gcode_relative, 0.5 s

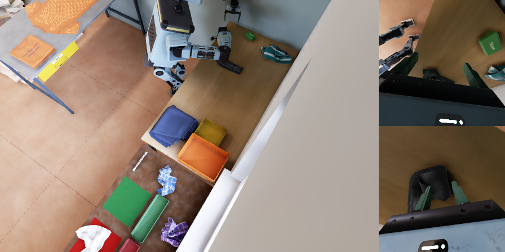R 439 -75 49, -2 -20 -98, 10 97 -20, 48. L 574 150 180, -9 -23 -97, 93 -38 0, 110. Base. Camera -30 -1452 1725, 4 39 -92, 99 -17 -3

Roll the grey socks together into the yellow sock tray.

T1 G91 G1 X-0.2 Y-0.5 Z-25.4
